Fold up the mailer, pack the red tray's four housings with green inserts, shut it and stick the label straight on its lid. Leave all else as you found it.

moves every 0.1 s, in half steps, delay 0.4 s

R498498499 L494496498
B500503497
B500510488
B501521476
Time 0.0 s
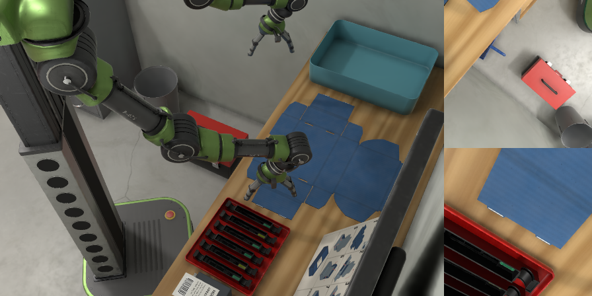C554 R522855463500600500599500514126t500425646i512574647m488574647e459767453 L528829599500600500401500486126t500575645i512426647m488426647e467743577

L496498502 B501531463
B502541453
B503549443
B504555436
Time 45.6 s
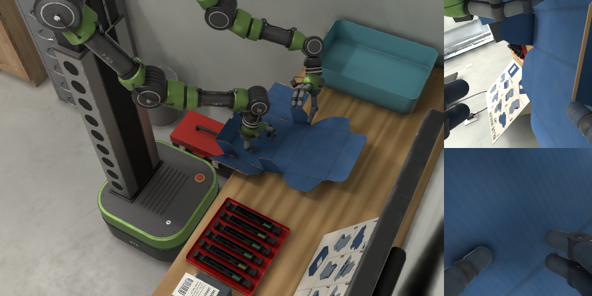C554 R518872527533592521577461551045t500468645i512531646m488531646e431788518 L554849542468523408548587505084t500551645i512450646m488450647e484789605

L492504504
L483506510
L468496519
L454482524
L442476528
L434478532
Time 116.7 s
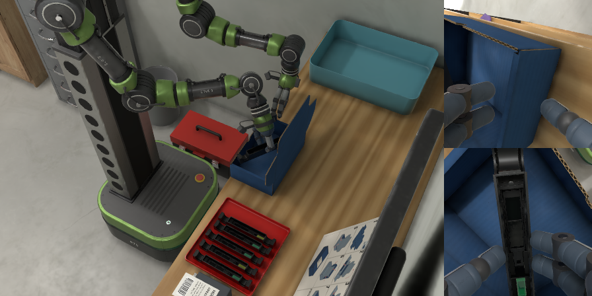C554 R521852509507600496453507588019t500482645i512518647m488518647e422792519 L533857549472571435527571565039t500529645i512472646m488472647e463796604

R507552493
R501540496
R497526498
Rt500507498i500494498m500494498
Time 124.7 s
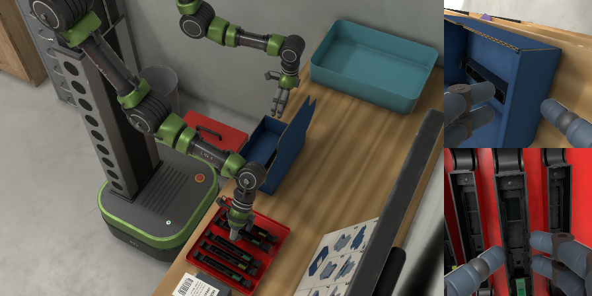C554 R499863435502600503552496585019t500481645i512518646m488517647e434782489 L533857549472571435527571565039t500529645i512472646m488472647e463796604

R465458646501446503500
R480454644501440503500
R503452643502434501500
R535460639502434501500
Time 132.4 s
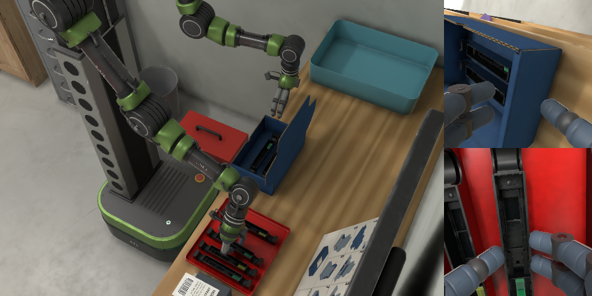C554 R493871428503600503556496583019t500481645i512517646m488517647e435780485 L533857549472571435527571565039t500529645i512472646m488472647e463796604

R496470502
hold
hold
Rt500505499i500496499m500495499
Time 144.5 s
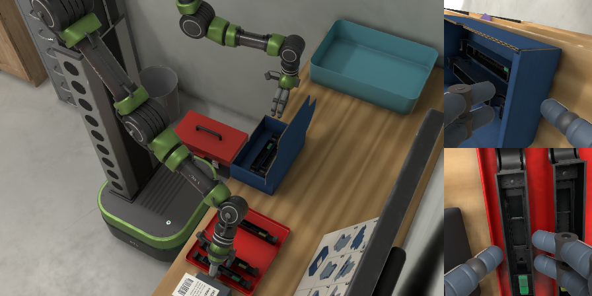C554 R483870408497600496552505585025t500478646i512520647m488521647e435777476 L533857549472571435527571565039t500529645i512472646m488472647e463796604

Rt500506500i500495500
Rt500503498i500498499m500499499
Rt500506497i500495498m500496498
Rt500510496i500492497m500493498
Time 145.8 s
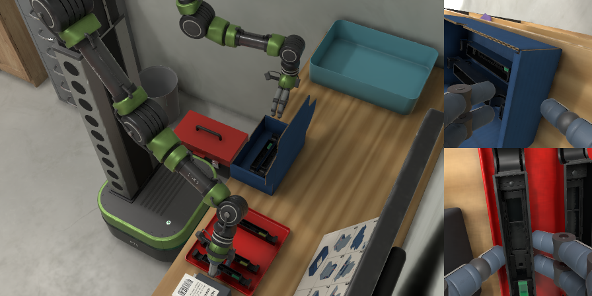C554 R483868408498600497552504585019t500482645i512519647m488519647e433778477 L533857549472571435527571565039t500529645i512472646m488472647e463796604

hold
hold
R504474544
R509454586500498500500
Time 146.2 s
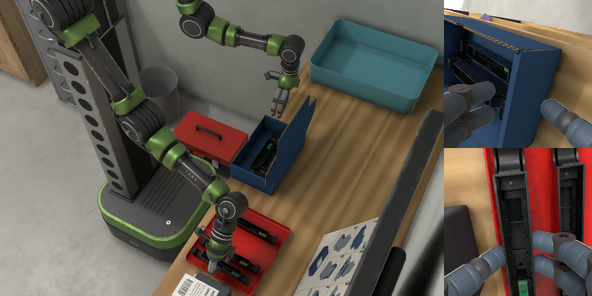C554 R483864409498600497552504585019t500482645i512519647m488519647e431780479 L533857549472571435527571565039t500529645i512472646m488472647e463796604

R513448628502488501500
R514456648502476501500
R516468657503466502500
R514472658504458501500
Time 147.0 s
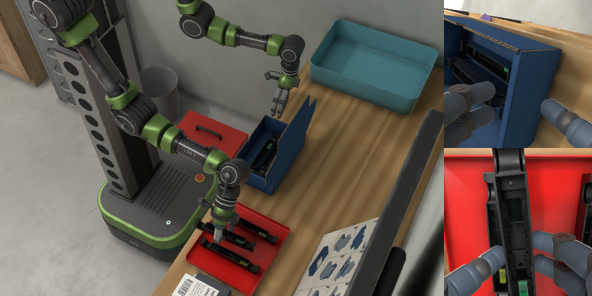C554 R486856433497600497541504591019t500482645i512519646m488519647e423790494 L533857549472571435527571565039t500529645i512472646m488472647e463796604

R531468653504436501500
R546472648504438501500
R562480643504440501500
R573490638504442501500t500508498m500491497
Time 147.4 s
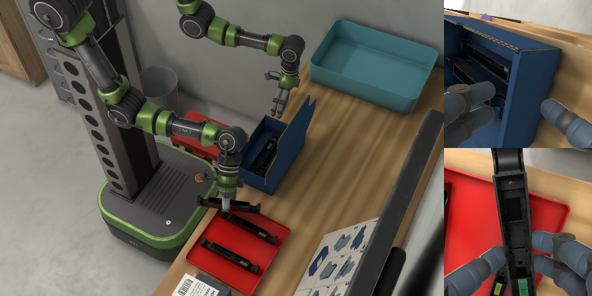C554 R489852458497600498512502599019t500482645i512519646m488519647e413795506 L533857549472571435527571565039t500529645i512472646m488472647e463796604

R580496638506442499500
R580502638506440499500
R580504638506436499500
R575512634504432501500
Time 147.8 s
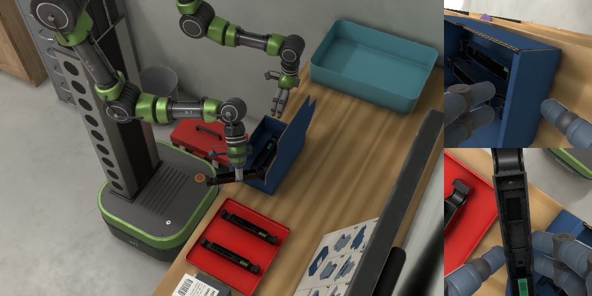C554 R497848481497600499479500598019t500482645i512519646m488519647e409796512 L533857549472571435527571565039t500529645i512472646m488472647e463796604

R561538613506424499500
R541564584506420499500
R520578548507430497500
R507574522505448496500
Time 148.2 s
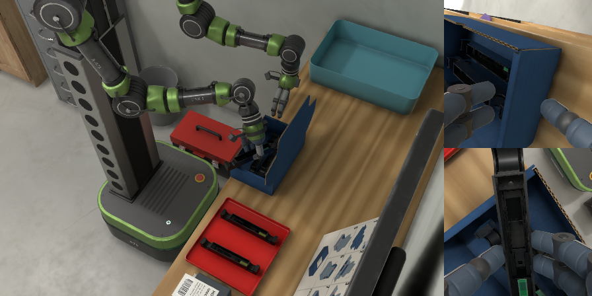C554 R511848502497600500448498585019t500482646i512518646m488518646e415795515 L533857549472571435527571565039t500529645i512472646m488472647e463796604

R499560504
R496544499
R497526498501498498500
Rt500507498i500494499m500494498
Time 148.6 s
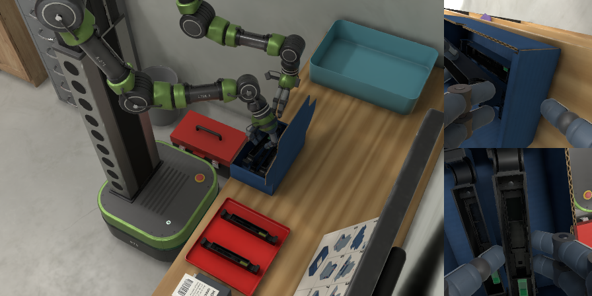C554 R518858515496600501419496558019t500482646i512518646m488518646e420793518 L533857549472571435527571565039t500529645i512472646m488472647e463796604

R498504499t500502499i500498499m500498499
Rt500499500i500501500m500501500
Rt500498500i500502500m500502500
Rt500497500i500503500m500503500
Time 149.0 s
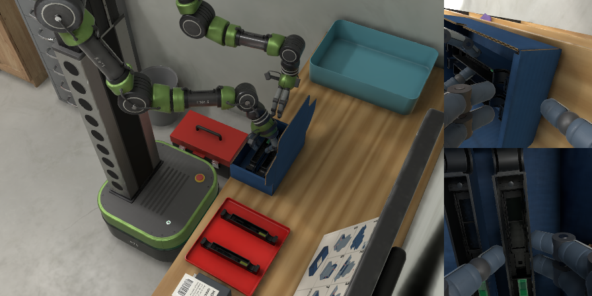C554 R518865516497600502414496551019t500482646i512518646m488518646e419793518 L533857549472571435527571565039t500529645i512472646m488472647e463796604

Rm500502500
Ri500501500
hold
R497496501i500499500
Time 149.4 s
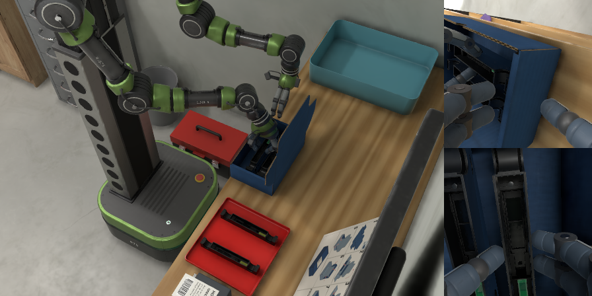C554 R518865516497600502414496551023t500480646i512520647m488520647e419793518 L533857549472571435527571565039t500529645i512472646m488472647e463796604

R497486501t500499500
R498470499501504498500t500498500i500501500m500501500
R505454496512528489500i500502500
R512444494526554479500t500496500i500504500m500504500
R517438493538574470500t500496500i500505500m500504500
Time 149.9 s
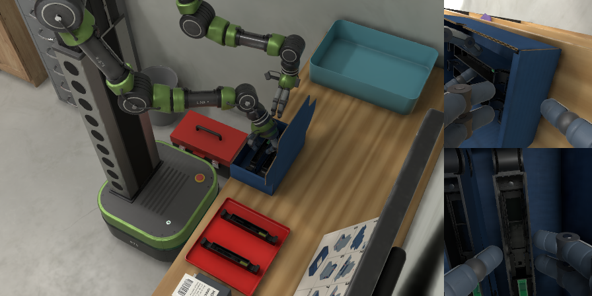C554 R518865516497600502414496551026t500478646i512521647m488522647e419793518 L533857549472571435527571565039t500529645i512472646m488472647e463796604

R520434492544584467500
R521432495547586464500t500495500i500506500m500506500
R521432495548588465500i500504500m500504500
R521432495549586464500t500493500i500507500m500507500
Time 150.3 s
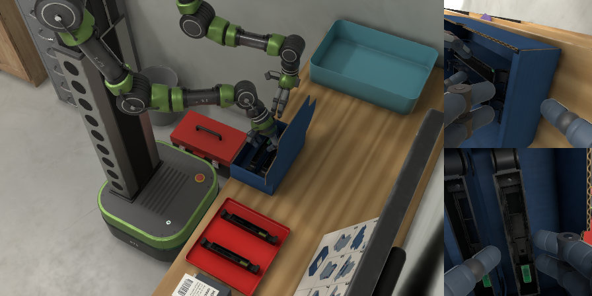C554 R519859516502600507420497560030t500476646i512523647m488523647e417794517 L533857549472571435527571565039t500529645i512472646m488472647e463796604

R521432495551586462500t500497500i500503500m500503500
R521430495553584462500t500492500i500508500m500508500
R519430494553584462500t500497500i500504500m500504500
R519430494556582461500t500491500i500509500m500509500
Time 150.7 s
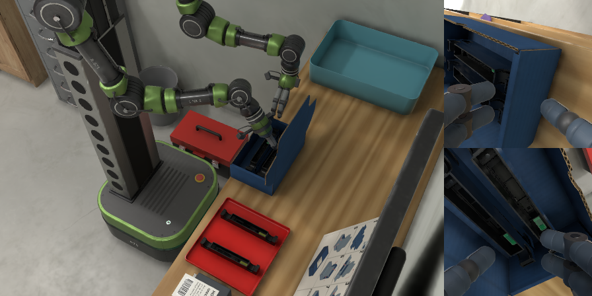C554 R523849515528593524454491588041t500470646i512528647m488528647e412795516 L533857549472571435527571565039t500529645i512472646m488472647e463796604

R518430495559580461500t500497500i500503500m500503500
R518428495560578459500t500491500i500509500m500509500
R518428498562576460500t500497500i500503500m500504500
R518428498563576461500t500490500i500510500m500510500
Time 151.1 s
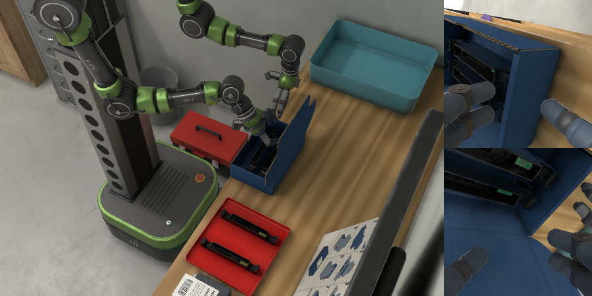C554 R527838514558576528494470595054t500464646i512535647m488535647e407797516 L533857549472571435527571565039t500529645i512472646m488472647e463796604

R518428498567574463500t500497500i500504500m500504500
R521432495569574467500t500490500i500510500m500510500
R523438492571574471500t500496500i500504500m500504500 L497500501
R531454487571578481500t500493500i500507500m500507500 L497510501500502500500
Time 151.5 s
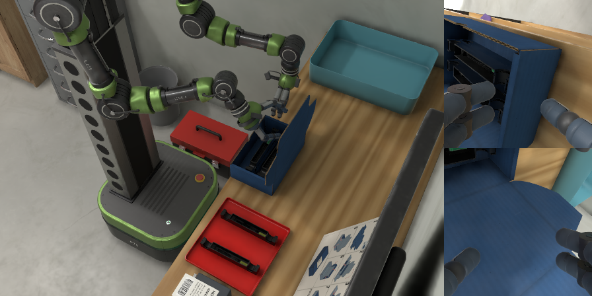C554 R531827513583553517522440577067t500457646i512542647m488542647e402797516 L533857549472571435527571565039t500529645i512472646m488472647e463796604

R537470482571580493500 L496522502
R539498478565582508500 L496528502500504500500
R538520480554578520500 L497528501
R529536483536564525500 L497524501
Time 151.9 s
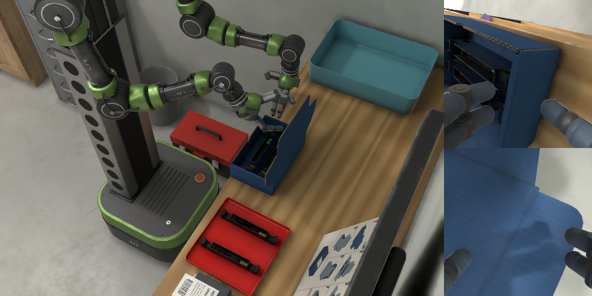C554 R535816512594533496532414539083t500449646i512549647m488550647e403797516 L533857549472571435527571565039t500529645i512472646m488472647e463796604

R519538486521546522500 L498518499
R508528491509526516500 L497510501
hold
R499504497501504503500 Li500502500
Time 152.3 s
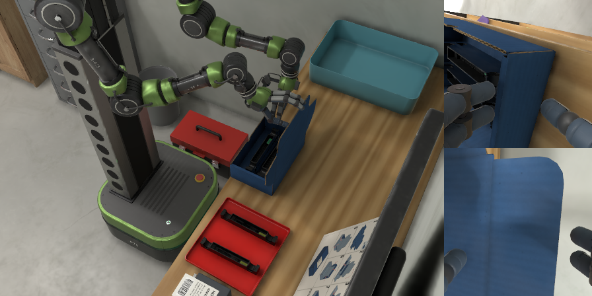C554 R541814508587539469538408491090t500446646i512553647m488553647e415795518 L533861549471571435528571565039t500529645i512472646m488472647e464796604

Lm500503500
Li500503500
Lm500504500
Li500504500
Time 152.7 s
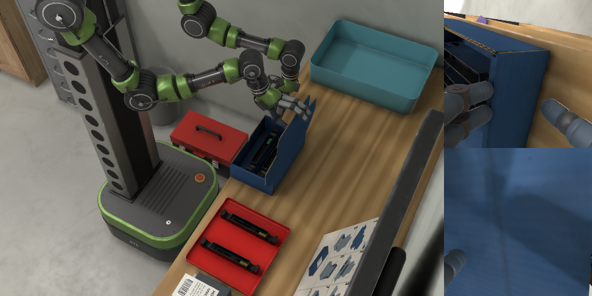C554 R543819507575550456543414474091t500446646i512553647m488553647e424791519 L533863549471570435528571564041t500529645i512470647m488470647e464796604

Lm500505500
R497498498 Li500505500
hold
R497500498 Lm500506499
Li500505499
Lm500506499
Li500506499m500506499
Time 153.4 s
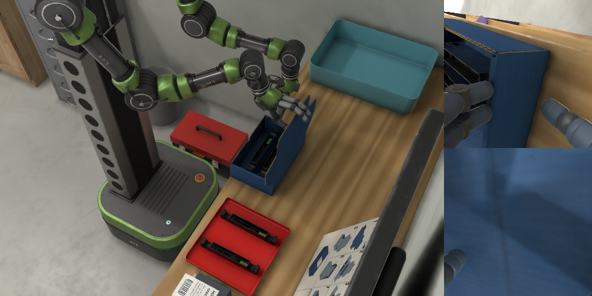C554 R543819506574550456543414474091t500446646i512553647m488553647e424791519 L533863549471570435528571564041t500529645i512470647m488470647e464796604

Lm500506499
R498498499
R498500499495500489500 Lm500507499
R499502497483500471500t500508500i500493500m500494500
R498506499473500455500t500502500i500497500m500498500
R498506499467500443500t500504500i500496500m500496500
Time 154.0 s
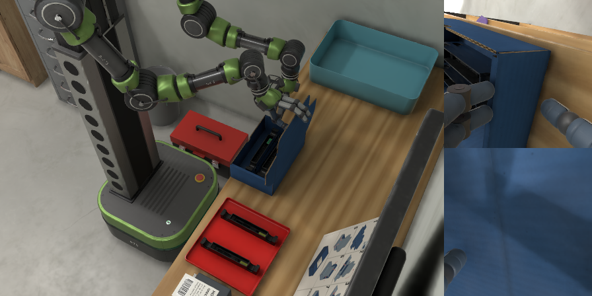C554 R543819506574550456543414474091t500446646i512553647m488553647e424791519 L533863549471570435528571564040t500529645i512471647m488471647e464796604

R499508502466500440500t500504500i500501500m500501500
R500512500470498445500t500504500 Lm500507499
R503516499473498452500 Lm500507499
R507518497476498457500t500505500i500500499m500501500
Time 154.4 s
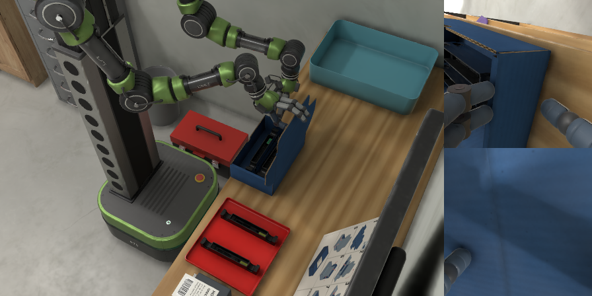C554 R543820506580535452530406482084t500449646i512550647m488551647e420793519 L533863549471570435529571564040t500529645i512472647m488471647e464796604

R500526500479498464500t500505500
R487538508483498471500t500507500i500494500m500495500
R475548515489500480500t500519499i500483501m500483500 Li500506499m500508499
R471556517t500529494i500472499m500472498
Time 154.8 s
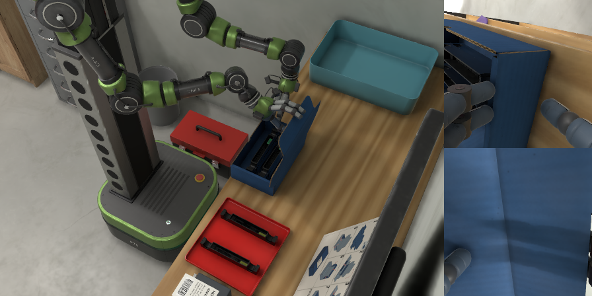C554 R544820506586504449504400498085t500450645i512552647m488553647e412795519 L533863549471570435529571564040t500529645i512472647m488471647e465796604

R474564513t500528493i500471498m500471498
R483566507498500499500t500487501i500498500m500498500
R488560504i500507500 Li500505499
Ri500510501m500510501
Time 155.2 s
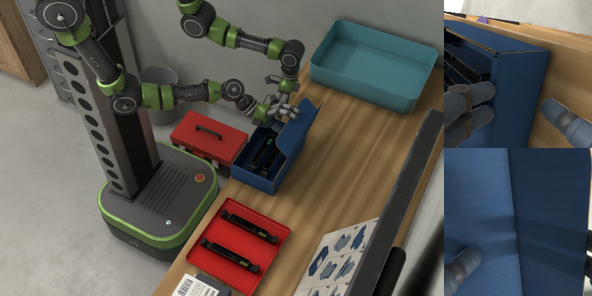C554 R542825507585488450489401506070t500463645i512550646m488550647e410796520 L533863549471570435529571564039t500529645i512472647m488472647e465795604

R492508502i500504500m500504500 L497496501
R488474504 L498480499503498499500
R492446502i500497500m500497500 L519454496498512489500t500498500i500504499m500504499
R507430493i500496500m500495500 L552422492489536470500t500495499i500504499m500503499
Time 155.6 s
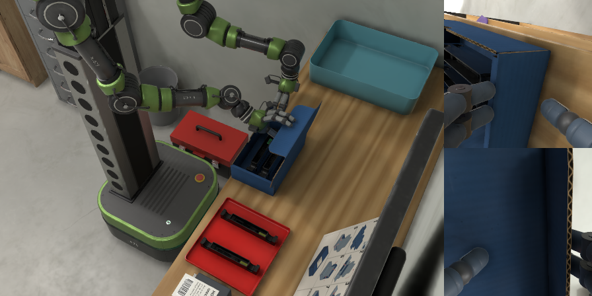C554 R539834509585486450487401507067t500461645i512545647m488545647e410796520 L533863549471570435529571564039t500529645i512472647m488472647e465796604

R523426484504502508500t500498500m500496500 L584398488481560453500t500493499i500503500m500502500
R533436477511502520500i500497500 L604388487482574441500t500498501i500500501m500499501
R521450473507492529500m500498500 L610386486486580432500t500498500i500502500m500502500
R492464465493476534500m500499500 L610384489492582427500t500489497i500509498m500510498
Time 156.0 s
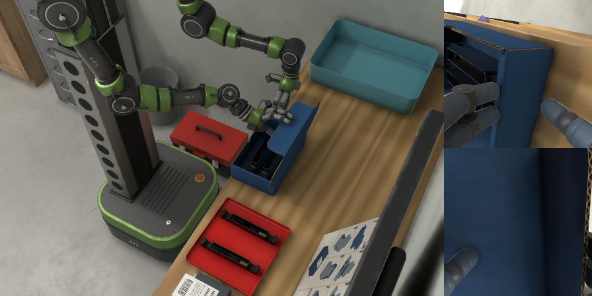C554 R538831509585486450488401507075t500456645i512548647m488548647e408796520 L534859549471571435532571563034t500528645i512476646m488477646e464796604

R463474455477462533500 L600390486497578427500t500498500i500502500m500502500
R445476450467454530500 L583400485501570435500t500492498i500506499m500506499
R437476447466450525500t500501500i500499500m500499500 L559420478501558450500t500506502i500496501m500495501
R435474446468450522500 L537440472501546464500m500496501
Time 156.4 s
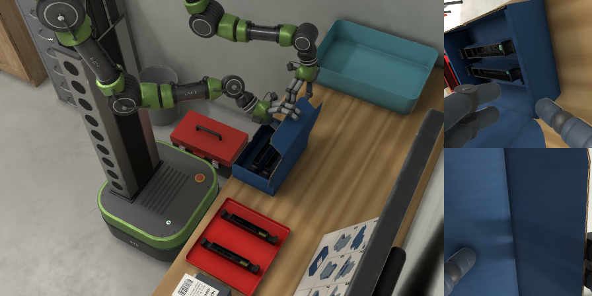C554 R542822506586494449496400503074t500454645i512545647m488545647e409796519 L548845547469573439567563540030t500524645i512477646m488477646e472793602

R435474446472450519500t500502500 L521460473500534476500t500506502i500496501
R435474446473450518500t500510500i500493500m500493500
R435474446470450516500t500504500i500497500m500497500 L502490490
R436476448465450515500t500505500i500495500m500495500
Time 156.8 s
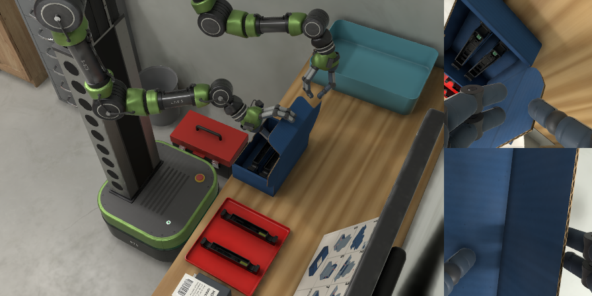C554 R535818498596506473512403520073t500454645i512545647m488544647e399798516 L563828544475583450595531503020t500519644i512481646m488481646e479790599

R440482449458448515500t500505500i500495500m500495500
R446486448453446516500 L497498501
R455494445446444518500t500505500i500495500m500495500
R465502442439442521500t500505500i500495500m500495500
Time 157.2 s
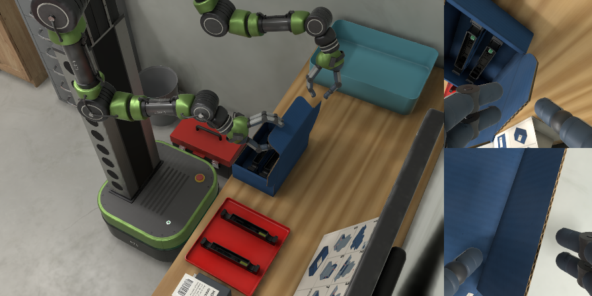C554 R525814490599514498514408537063t500460645i512541647m488540647e389798515 L565824541476585453597524492028t500523646i512479646m488478646e482789598

R480510438436438526500t500505500i500495500m500495500
R493518437432434531500t500505500i500495500m500495500
R504522437433430534500t500505500i500495500m500495500
R512526440434426535500t500505500i500495500m500495500
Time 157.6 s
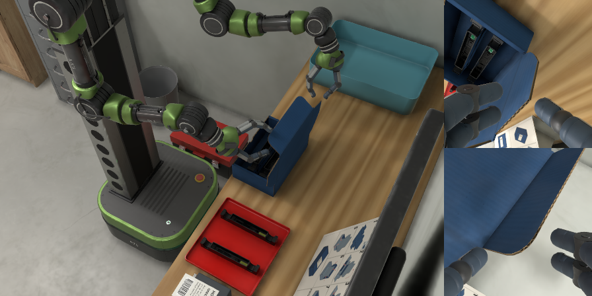C554 R517813483594526521508422562053t500465645i512536647m488536647e387798516 L565824541476585453597523492028t500523646i512479646m488478646e482789598

R515528443439422536500t500505500i500495500m500495500
R517530444441418537500t500505500i500495500m500495500
R515528450447420534500i500495500m500495500
R515526454455428530500t500503499i500498499m500497499
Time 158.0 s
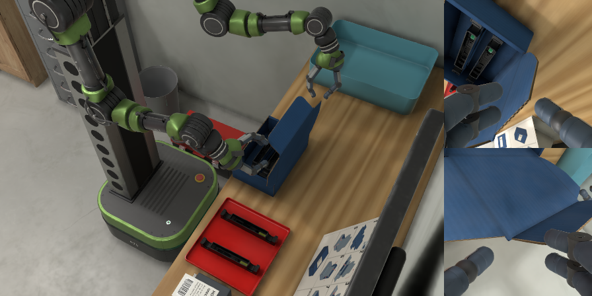C554 R516816473577551538491449585042t500471645i512530647m488530647e397798511 L565824541476585453597523492028t500523646i512479646m488478646e482789598

R509518465467444523500t500511497i500491498m500491498
Rt500501500i500498500m500498500
Rt500506498i500494499m500494499
R498500499496494502500t500495502i500502501m500502501
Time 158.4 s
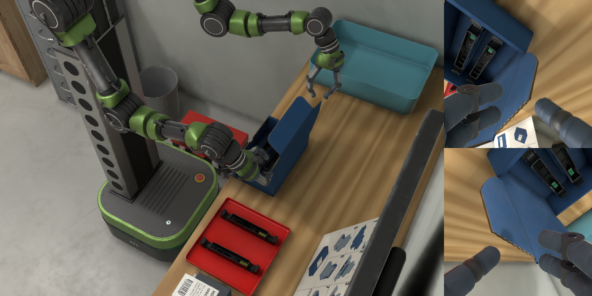C554 R518822465545576546461471587031t500476645i512525647m488524647e412794501 L565824541476585453597523492028t500523646i512479646m488478646e482789598

hold
hold
hold
R502520511499502494500 L499516484496504495500
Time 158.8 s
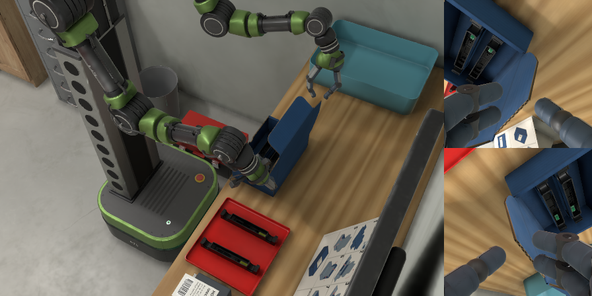C554 R519824461530585544447476581021t500482644i512520646m488519646e420791496 L565824541476585453597523492028t500523646i512479646m488478646e482789598

R505538521495504489500 L498534472494508491500
R507548525 L494544467494508491500
R510542524 L492542470
R511536520 L490538476498502496500
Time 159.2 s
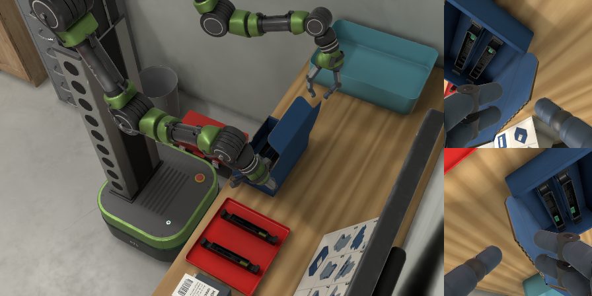C554 R519824461530585544446477581027t500477646i512522646m488522646e421791496 L565824541476585453597523492028t500523646i512479646m488478646e482789598

R510532517t500505500i500496500m500496500 L490534479t500495500i500504500m500504500
R508524513i500495500m500495500 L491524484m500505500
Rt500506500 Lt500495500i500504500
Rt500506500i500495500m500495500 Lt500495500i500504500m500505500
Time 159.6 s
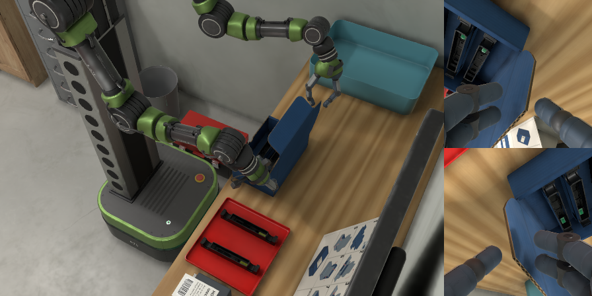C554 R520831465534584542446481582027t500477646i512522646m488522646e418792499 L565831536477584452597519488028t500523646i512479646m488478646e480789597

Rt500506500i500495500m500495500 Lt500495500i500504500m500505500
Rt500506500i500495500m500501500 Lt500495500i500504500m500505500
Rt500506500i500495500m500501500 Lt500495500i500505500m500505500
Rt500506500i500495500 Lt500495500i500504500m500505500
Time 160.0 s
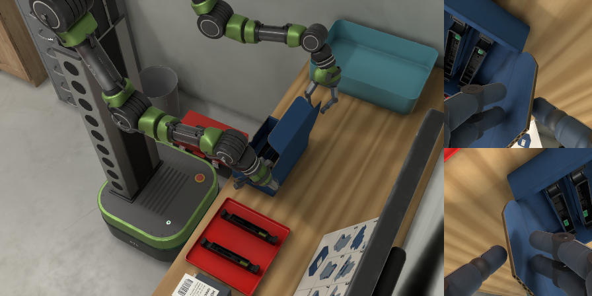C554 R522834466534584542446481582019t500482646i512518646m488518647e418792499 L564834533478584451597519488020t500519646i512482646m488482646e479790596

Rt500506500i500495500m500501500 Lt500495500i500505500m500500499
Ri500495500 Lt500500499i500505500m500500499
Rt500500499i500495500 Lt500500499i500505500
Rt500502499i500498500m500499500 Li500505500m500501500
